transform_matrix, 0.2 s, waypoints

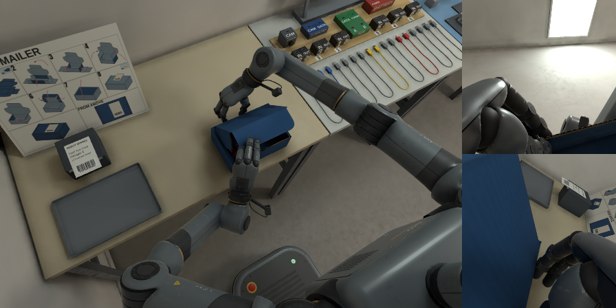R 656 -11 925, -9 3 -100, 16 99 1, 42, tips 16 17 124, 26 76 125, 6 76 125, -13 40 66. L 495 20 1023, 78 -62 -4, -6 -1 -100, 0, tips 16 -39 123, 24 -52 125, 6 -54 126, -14 -43 56. Base. Camera 213 315 1791, 34 -26 -90, -49 -87 7
right matrix: -0.983 0.162 -0.092 0.656 0.160 0.987 0.027 -0.011 0.095 0.012 -0.995 0.925; gripper: 0.042; thumb: 0.016 0.017 0.124; index: 0.026 0.076 0.125; middle: 0.006 0.076 0.125; ring: -0.013 0.040 0.066
left matrix: -0.622 -0.061 0.780 0.495 -0.781 -0.008 -0.624 0.020 0.044 -0.998 -0.043 1.023; gripper: 0.000; thumb: 0.016 -0.039 0.123; index: 0.024 -0.052 0.125; middle: 0.006 -0.054 0.126; ring: -0.014 -0.043 0.056
base: 0.000 0.000 0.000

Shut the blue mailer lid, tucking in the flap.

right matrix: -0.982 0.159 -0.099 0.654 0.156 0.987 0.028 -0.011 0.102 0.012 -0.995 0.924; thumb: 0.021 0.017 0.124; index: 0.026 0.076 0.124
left matrix: -0.623 -0.078 0.778 0.508 -0.781 -0.003 -0.625 0.021 0.051 -0.997 -0.059 1.011; thumb: 0.022 -0.071 0.105; index: 0.023 -0.036 0.117; middle: 0.006 -0.034 0.114; ring: -0.013 -0.043 0.056
